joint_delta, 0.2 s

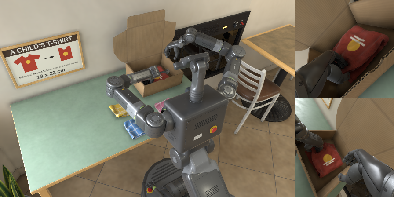R joints 115 55 -89 99 92 -68 17, 554 -218 202, 0 0 -100, 87 50 0, 40, tips 14 19 124, 21 74 125, 4 74 125, -13 75 122, -28 77 109. L joints 101 14 -100 95 55 -69 78, 541 -47 27, -1 0 -100, -97 23 1, 22, tips 15 -28 124, 21 -65 125, 4 -65 125, -12 -63 121, -27 -65 110. Torso joints 193. Base. Camera -522 639 1157, 59 -38 -71, -50 -87 4

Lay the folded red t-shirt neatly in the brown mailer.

R500500500500500500500501t500500500i500500500m500499500r500500500l500499500 L499497501490502503493491t500495501i500505500m500505500r500505500l500505500 B500500500
